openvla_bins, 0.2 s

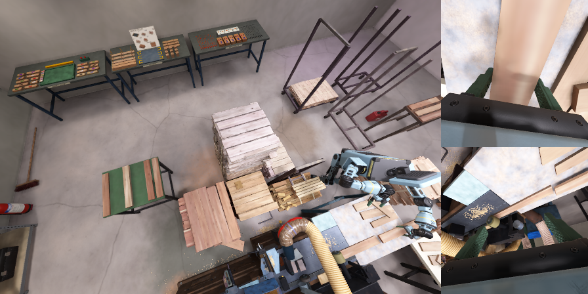R 1501 569 1431, -6 87 49, 100 7 -2, 110. L 1988 923 1622, -1 39 92, -31 -88 37, 76. Base. Camera 1889, 0 -39 -92

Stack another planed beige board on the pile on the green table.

128 128 128 128 128 128 254 131 111 100 128 132 136 152 128 128 128
